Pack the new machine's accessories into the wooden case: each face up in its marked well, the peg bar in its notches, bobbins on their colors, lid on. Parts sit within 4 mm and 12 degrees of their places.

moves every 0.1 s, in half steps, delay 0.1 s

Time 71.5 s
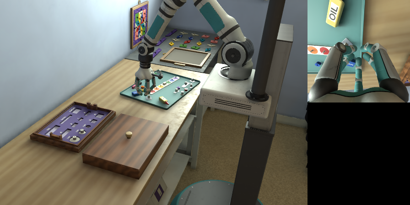C528 R494702653499600499400499496025t500479647i520494647m512517647r488517647l481493646e542554621

R527514536502528500500
R517510521502516500500
R511508510502508500500
hold
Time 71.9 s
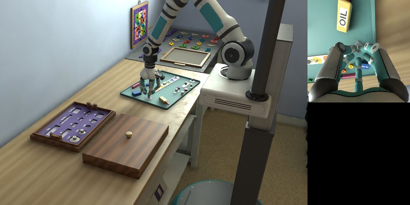C528 R499705660500600500401500515025t500479647i520494647m512517647r488517647l481493646e544556627

hold
hold
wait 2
R500500498
hold
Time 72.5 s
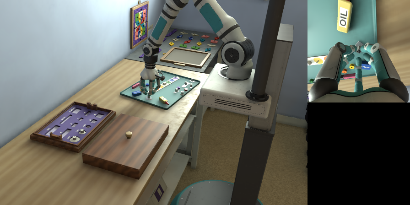C528 R500705660500600500401499515025t500479647i520494647m512517647r488517647l481493646e543556627

hold
hold
R502508500
R502518500
R502518500
